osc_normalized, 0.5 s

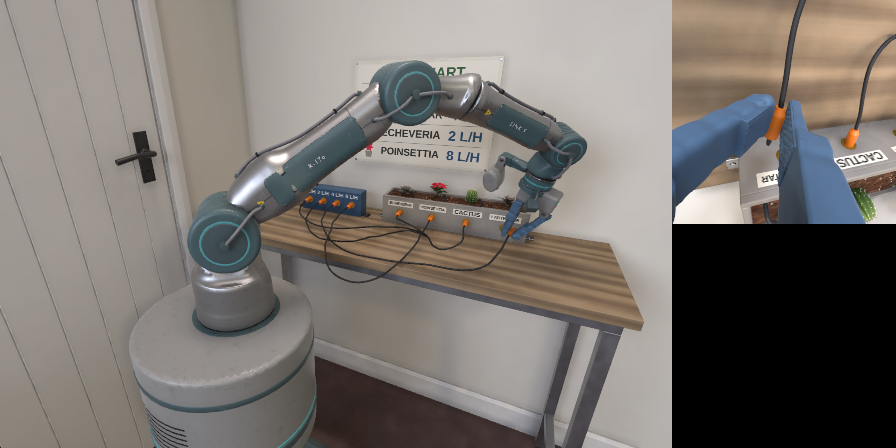R 561 -438 65, 20 28 -94, 15 94 31, 11. Base. Camera -389 -491 432, 80 48 -37, 51 -86 -1

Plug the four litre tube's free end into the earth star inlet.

[0.133, 0.114, -0.131, -0.078, 0.109, 0.356, 0.99, 0.000, 0.000, 0.000]
